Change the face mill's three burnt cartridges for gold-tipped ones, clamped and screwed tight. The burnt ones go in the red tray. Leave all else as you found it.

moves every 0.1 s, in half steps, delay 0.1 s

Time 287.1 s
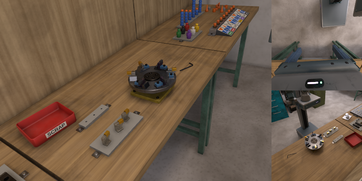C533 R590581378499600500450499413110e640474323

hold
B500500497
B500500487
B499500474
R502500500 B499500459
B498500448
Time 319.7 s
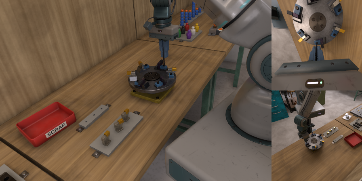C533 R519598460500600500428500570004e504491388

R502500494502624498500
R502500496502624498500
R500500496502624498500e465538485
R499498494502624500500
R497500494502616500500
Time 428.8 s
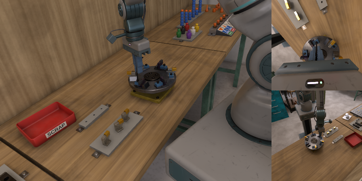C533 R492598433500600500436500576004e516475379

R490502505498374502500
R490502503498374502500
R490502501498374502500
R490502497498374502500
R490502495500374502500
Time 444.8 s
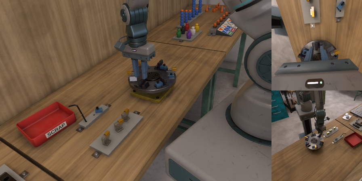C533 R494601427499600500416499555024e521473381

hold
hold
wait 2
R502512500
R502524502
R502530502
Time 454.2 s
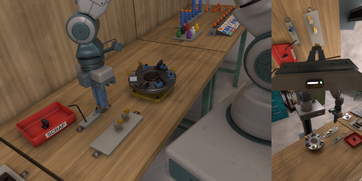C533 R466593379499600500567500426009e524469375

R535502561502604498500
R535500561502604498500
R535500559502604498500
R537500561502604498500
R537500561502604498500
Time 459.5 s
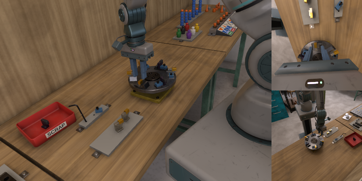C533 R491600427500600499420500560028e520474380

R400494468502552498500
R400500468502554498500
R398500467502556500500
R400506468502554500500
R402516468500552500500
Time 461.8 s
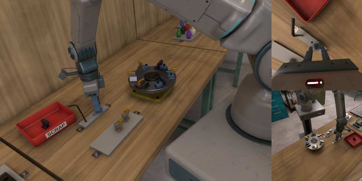C533 R450622412500600500482500598028e488499367

R502518500
R502506500500500500471
hold
hold
hold
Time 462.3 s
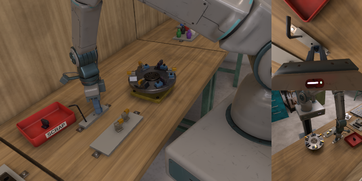C533 R450626412500600500482500598017e487501368

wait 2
R500466500
R498432502
R498400502
R504394502500502500500
R523402512500514500500
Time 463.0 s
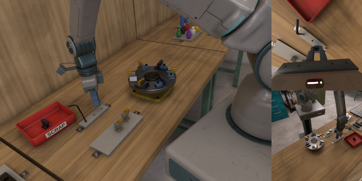C533 R450614412500600500482500598017e491494365

R548422522500528500500
R577456537500542500500
R597482546500552500500
R606498551500558498500
R606500551500560498500
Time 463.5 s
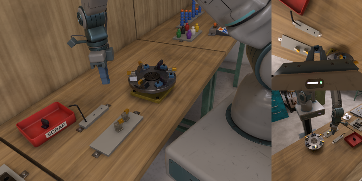C533 R464598419499600500509500600017e501482364

R602502547500558498500
R595504544500552500500
R566516530500536500500
R533528515500518498500
R508532503
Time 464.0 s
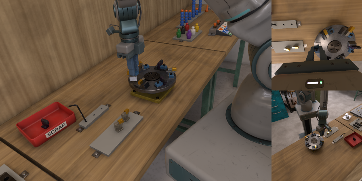C533 R489599431499600499553501585017e506480371

R500528500
R502516500
R502506500
hold
hold
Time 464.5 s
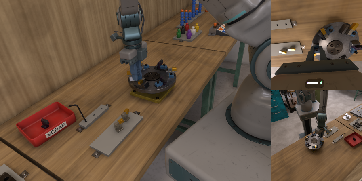C533 R490605431500600500555500584017e503483373

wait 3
R502506498
R502514494
R502518494
R502516496
R502514498
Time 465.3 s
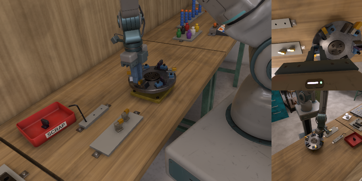C533 R490607431500600500555500584017e503484374

R500512500
R500508500
R500506500
hold
hold
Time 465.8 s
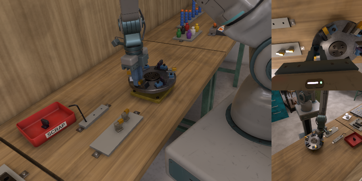C533 R490610430500600500555500584017e502485375

hold
R500500500500498502511
hold
R500500500500500500500
R500500500
R500486500
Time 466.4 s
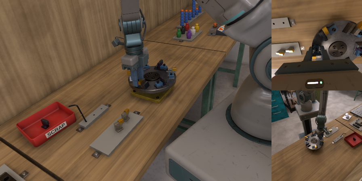C533 R490610430500600500555501584028e502485375

R500460502
R510442499500484500503
R529442492500454500500
R547460488500428502500
R555480485498414502500
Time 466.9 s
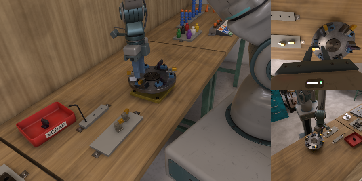C533 R494599430500600500536500593031e508479372

R557496485498410500500
R555500485498410500500
R547504486498422500500
R535510489498444500500
R521518494498468500500
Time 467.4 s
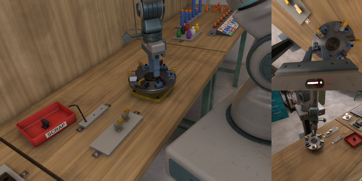C533 R508599426500600500464500593031e522470376

R508520499500486500500
R502518500
R500510498
hold
hold
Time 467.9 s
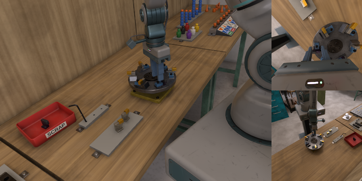C533 R509603426500600500455500589031e523471379

hold
hold
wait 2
R500516502
R500532504
R502538502
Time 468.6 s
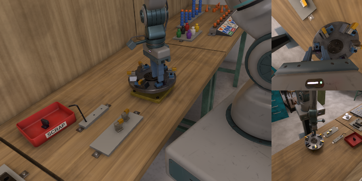C533 R509604426500600500455500589031e523472380

R502532500
R500518498
R500506500500500502469
hold
R502500500500500500500
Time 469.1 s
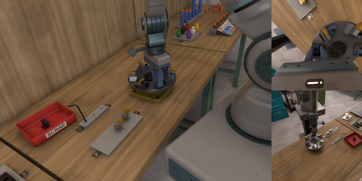C533 R509610426500600500455500589017e521475384

R500500500
hold
hold
R500470500
R494442500
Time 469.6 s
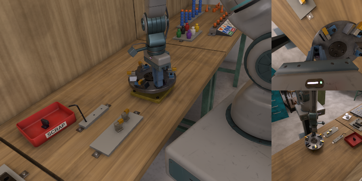C533 R510610426500600500455500589017e521475384

R468434493
R439450487500498500500
R411474483
R397492479500496500500
R392500477
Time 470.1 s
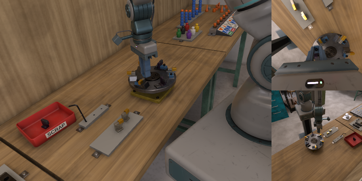C533 R496597423500600500454500589017e520471374

R392500477500496500500
R394500477
R392502477500498500500
R392506477500498500500
R395514479e454538492
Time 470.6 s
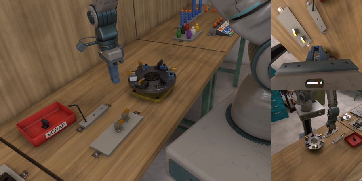C533 R468597417500600500452501587017e507477368

R411540483500498502500
R433568486500498502500
R463590491
R486596495
R502582500
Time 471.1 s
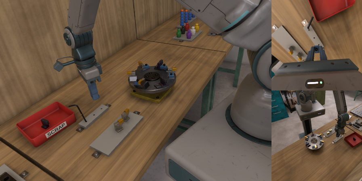C533 R450612412500600499450501587017e494491368

R504560500
R502538500
R500526500
R500514500
R500506500
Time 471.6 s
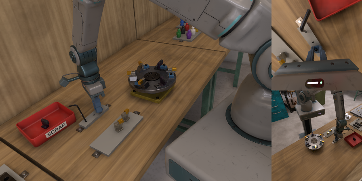C533 R450625413500600500450500587017e489500372

hold
hold
R500500500500500500510
hold
hold
hold
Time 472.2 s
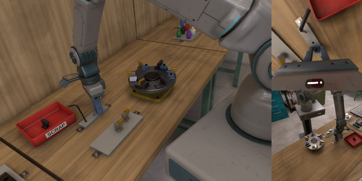C533 R450625413500600500450500587027e489500372

R500482500
R500450502
R500416502
R500394500
R516396503500488500497
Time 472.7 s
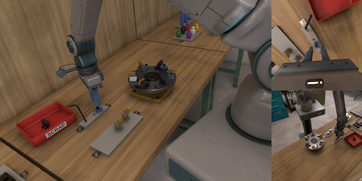C533 R450614413499600500450500587027e492494370

R543414510500470500500
R575444518498450500500
R598474522498434500500
R612494525498424500500
R616500526498422500500
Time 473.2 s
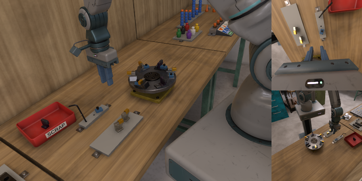C533 R466598417499600500421500561024e507479370

R614500526498422500500
R614498524498422500500
R614498524500420500500
R614500526500420502500
R606502523498426502500
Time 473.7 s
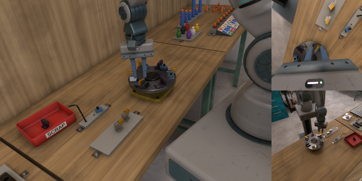C533 R496598423500600500400500496024e526470380

R593502520498436500500
R565506513500454500500
R536516507500474500500
R512518503
hold
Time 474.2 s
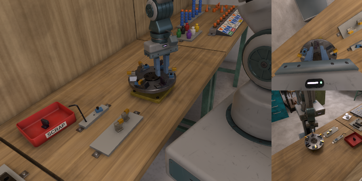C533 R514600428499600500410499455024e539468386

R500502500
hold
hold
hold
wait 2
R502512502
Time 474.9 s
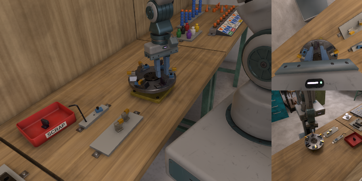C533 R514601428500600500410500456024e539469387

R504524502
R504530500
R502526498
hold
R500506500500500500476
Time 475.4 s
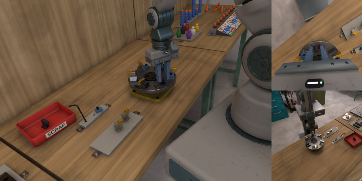C533 R515607428500600500410500456024e537472391

hold
hold
R500500500
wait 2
R500468500
R494438501
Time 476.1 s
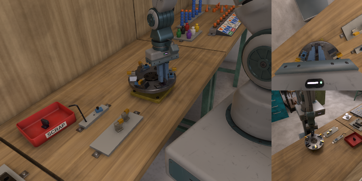C533 R515607428500600500410500456009e537472392

R470428496
R439442491
R409466488
R395486485
R391500483
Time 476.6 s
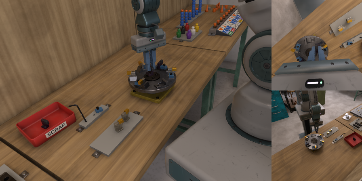C533 R501593426500600500410500456009e537467382

R389502483500500500500
R389502483
R389500483
R389500483
R387500483
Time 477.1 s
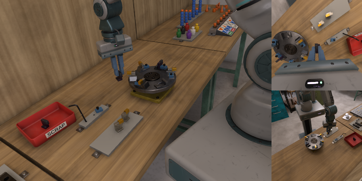C533 R472593421500600500410500456009e522473381

R387502483502500500500
R387500485
R389500485
R389500485
R389502483
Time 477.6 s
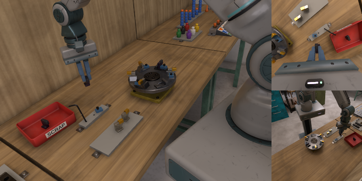C533 R443593416500600500410500456009e506484379

R387502483
R389504483
R391512485
R405536486
R423566490
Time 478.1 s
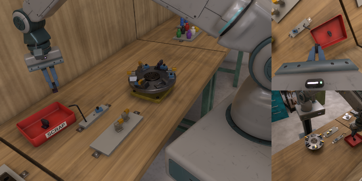C533 R415594411500600500411500455009e490502378

R456592494
R482602497
R498590500
R502570500
R502548502
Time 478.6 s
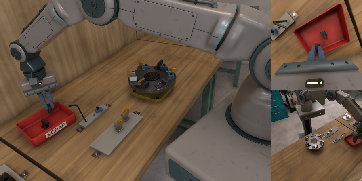C533 R406617410500600500411500455009e481523379

R502532502
R500514502
hold
hold
R500502500500500500514
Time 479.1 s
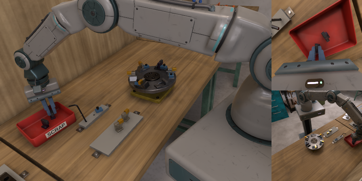C533 R406622410500600500411500455009e480527379

hold
hold
hold
R502482500
R500450500
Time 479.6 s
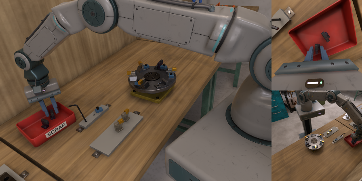C533 R406623410500600500411500455023e480528380

R500414500
R500392500
R521400494500484500503
R556428479500454500500
R591460467498430500500
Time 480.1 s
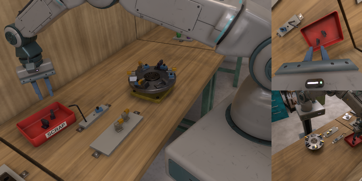C533 R409601409499600500414500448026e484514378

R608482459498416500500
R612496459498410500500
R612498455498408500500
R614498457498408500500
R614498457500410500500
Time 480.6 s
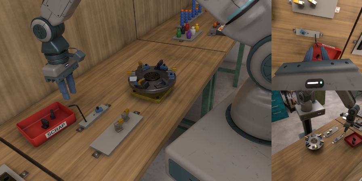C533 R437598399499600500474500404026e501488378

R614500457500410498500
R614500457498410498500
R608512461498414500500
R597536466498422500500
R570556474498444500500
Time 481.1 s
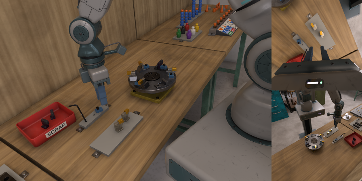C533 R465600389499600500550501413026e519474379

R533568485498472498500
R508562495
R500546500
R500526500
hold
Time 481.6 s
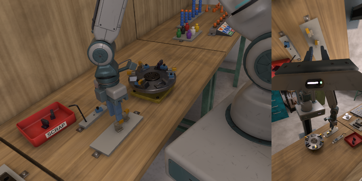C533 R472614387500600500565500424026e515479383

hold
hold
hold
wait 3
R502516504500502502500
R503530506500504502500
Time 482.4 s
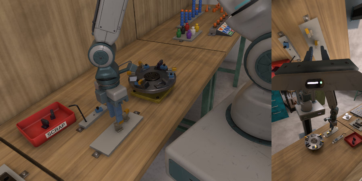C533 R472615387500600500565500424026e514480383

R503536506500504500500
R502530502
R502518500
R500506500500500500473
R500500500
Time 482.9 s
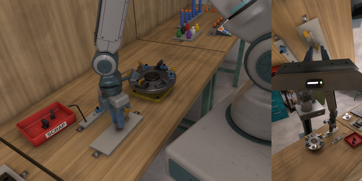C533 R472622388500600500563500422021e509484384

hold
hold
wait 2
R500470500
R500438500
R500408502
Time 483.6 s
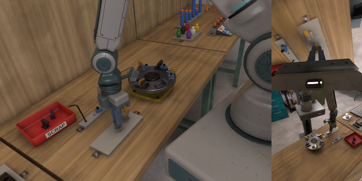C533 R472618388500600500563500423009e510483384

R502398502500502500500
R509398511500512500500
R522408522500528500500
R547442544500556498500
R567478562500580498500
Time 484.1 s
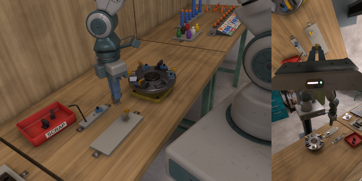C533 R475594391499600500552501415009e528469379

R578498573500594498500
R580500575500596500500
R580500575500596500500
R580500575500596498500
R580500575500596498500
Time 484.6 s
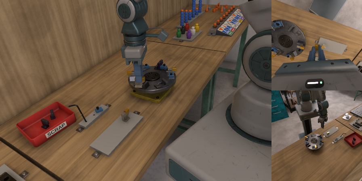C533 R495593410499600500471499404009e538465378

R578502573502596498500
R575506568502592498500
R567512562500580498500
R543522540500550498500
R517530515
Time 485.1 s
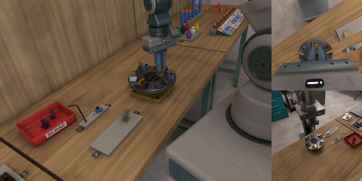C533 R514595427499600500412499453009e541465382

R500532500
R498526498
R500516500
hold
hold
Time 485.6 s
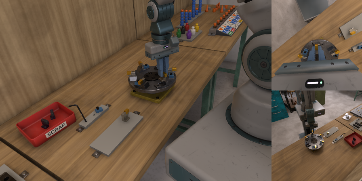C533 R515601428500600500411500455009e539469387

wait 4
R500502498
R500508498
R500514498500498500500
R500516500
R502516500
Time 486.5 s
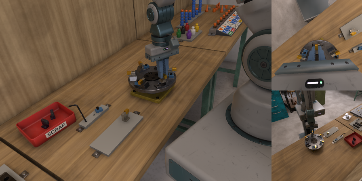C533 R515603428500600500411500454009e538470388

R500516500
R500516500
R500514500
hold
hold
